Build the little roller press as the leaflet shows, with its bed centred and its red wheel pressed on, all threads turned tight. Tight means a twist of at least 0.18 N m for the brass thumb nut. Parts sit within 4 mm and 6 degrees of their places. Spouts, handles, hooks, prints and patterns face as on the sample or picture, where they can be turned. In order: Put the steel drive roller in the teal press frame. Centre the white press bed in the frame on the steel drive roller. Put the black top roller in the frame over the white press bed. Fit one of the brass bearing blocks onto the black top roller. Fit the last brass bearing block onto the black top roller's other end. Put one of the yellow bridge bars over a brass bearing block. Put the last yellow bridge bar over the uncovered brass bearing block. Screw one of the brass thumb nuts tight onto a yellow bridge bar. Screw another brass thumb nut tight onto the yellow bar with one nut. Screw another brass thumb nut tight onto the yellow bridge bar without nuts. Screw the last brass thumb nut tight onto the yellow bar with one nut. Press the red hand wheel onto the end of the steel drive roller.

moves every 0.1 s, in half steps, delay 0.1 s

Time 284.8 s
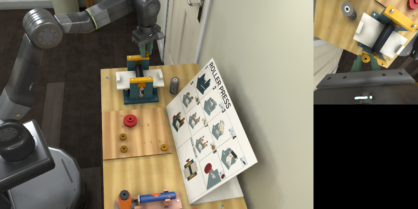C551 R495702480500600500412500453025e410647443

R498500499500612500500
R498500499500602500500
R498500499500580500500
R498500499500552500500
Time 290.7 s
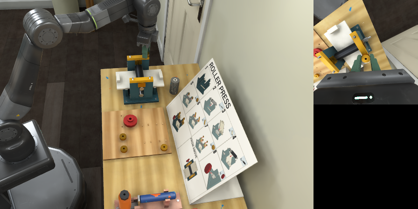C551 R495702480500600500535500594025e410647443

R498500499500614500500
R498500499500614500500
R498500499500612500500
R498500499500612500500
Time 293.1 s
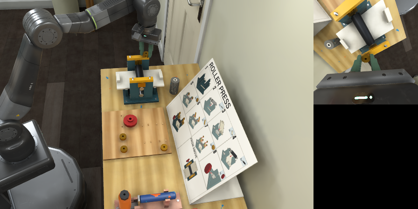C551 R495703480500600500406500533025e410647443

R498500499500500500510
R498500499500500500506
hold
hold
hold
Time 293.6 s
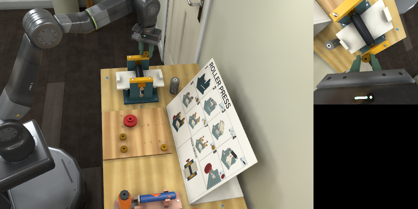C551 R495703480500600500406500533032e410647443

hold
R498498499500496500500
R498498499500476500500
R498498499500450500500
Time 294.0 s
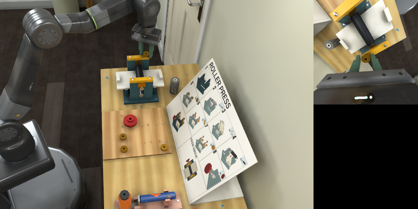C551 R495703480500600500405500530031e410647443

R498498499500420500500
R498498499500398500500
R498498499500390500500
R498498499500388500500
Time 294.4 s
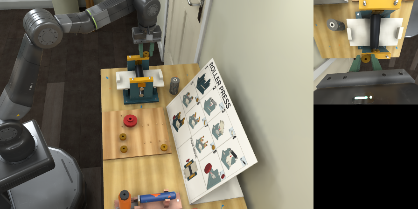C551 R495703480500600500405500469031e410647443

R498498499500388500500
R498498499500388500500
R498498499500388500500
R498500499500388500500
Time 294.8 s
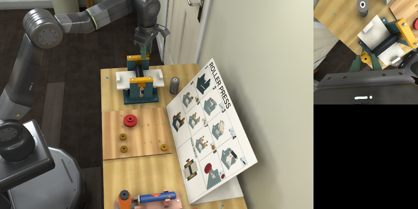C551 R495703480500600500459500409031e410647443

R498500499500388500500
R498498499500388500500
R498498499500388500500
R498498499500388500500
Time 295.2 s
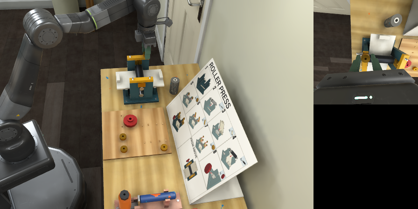C551 R495703480500600500540500408031e410647443

R498498499500386500500
R498498499500386500500
R498498499500388500500
R498500499500388500500
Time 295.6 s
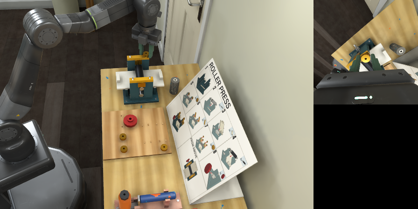C551 R495703480500600500598500479031e410647443

R498500499500388500500
R498498499500388500500
R498498499500388500500
R498498499500388500500
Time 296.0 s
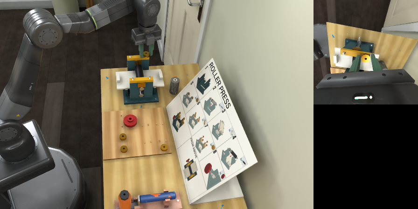C551 R495703480500600500587500549031e410647443

R498498499500388500500
R498498499502388501500
R498500499502388501500
R500500500500392500500
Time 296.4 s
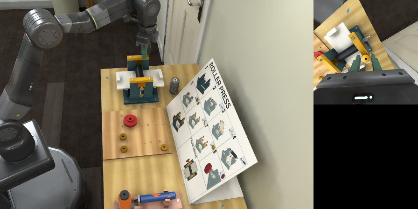C551 R495703480499600500512500599031e410647443

R498498499500408500500
R498498499500432500500
R498498499501464498500
R497498501501488498500
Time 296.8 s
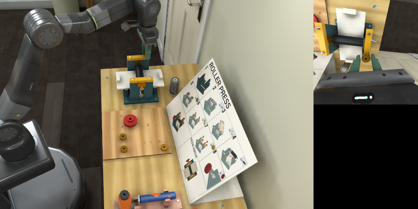C551 R495703480500600500463500593031e410647443

hold
hold
R499500497500500500469
hold
R498498499
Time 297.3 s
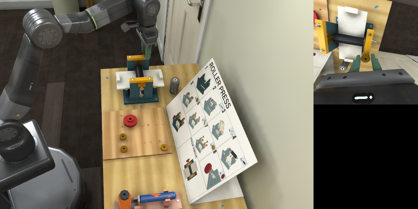C551 R494703480500600500461500592031e410647443

hold
R498498499500504500500
R498498499500526500500
R498498499500550500500
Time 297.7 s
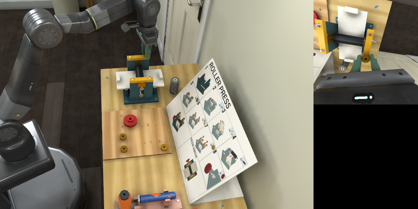C551 R495703480500600500462500592026e410647443

R498498499500578500500
R498498499500600500500
R498498499500610500500
R498498499500612500500
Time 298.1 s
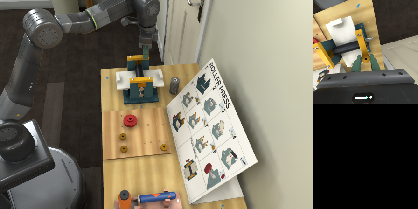C551 R495703480500600500515500599026e410647443

R498498499500612500500
R498498499500612500500
R498498499500614500500
R498498499500614500500
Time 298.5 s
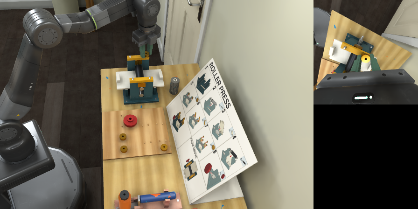C551 R495703480500600500583500555026e410647443

R498498499500612500500
R498498499500612500500
R498498499500612500500
R498498499500612500500
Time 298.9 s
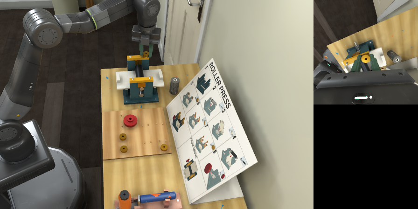C551 R495703480500600500597500475026e410647443

R498498499500612500500
R498498499500612500500
R498498499500612500500
R498498499500612500500
